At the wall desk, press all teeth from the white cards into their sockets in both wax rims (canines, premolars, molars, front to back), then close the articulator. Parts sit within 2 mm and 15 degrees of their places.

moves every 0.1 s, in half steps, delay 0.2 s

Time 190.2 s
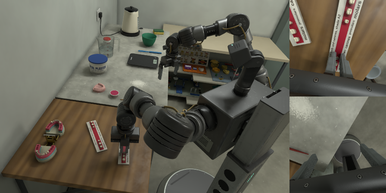C538 R551668514500600500582500557110e620581506 L496691394500600500600500503008e524601341

hold
hold
L498486500500500500497
L494470499500504500500
L475452497500508500500
L456444495500514500500
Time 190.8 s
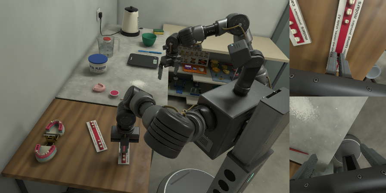C538 R551668514500600500582500557110e620581506 L496689394500600500600500502007e525600342

L425446494500516500500
L402456492500516500500
L387468489500516500500
L381478489500516500500
L381488489500516502500
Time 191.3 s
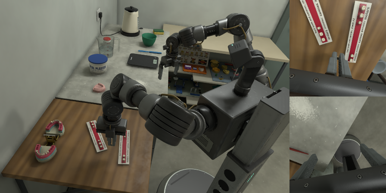C538 R551668514500600500582500557110e620581506 L475677392501600500599499488007e522595349

L379494489500516502500
L381498489498516502500
L379500487498516502500
L379504489498516502500
L381506489500516502500
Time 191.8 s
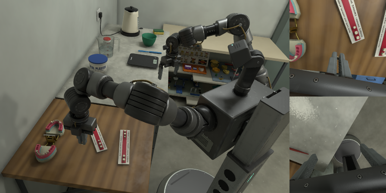C538 R551668514500600500582500557110e620581506 L449676389501600500597499476007e507595364

L394506490500516502500
L410504491500516502500
L435504493498514502500
L456502495498512502500
L479500498
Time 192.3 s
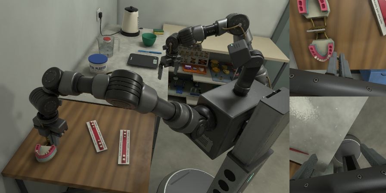C538 R551668514500600500582500557110e620581506 L425677387500600500593500464007e492600383

L491498498
L500500500500500500500
L500500500
hold
hold
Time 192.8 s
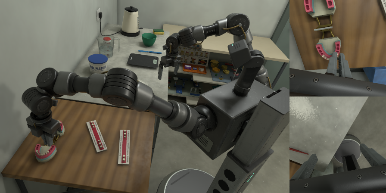C538 R551668514500600500582500557110e620581506 L423677387500600500592500461007e490602386

L502518500
L502534500
L502540500
L500532500500502500500
L500522500500512500500
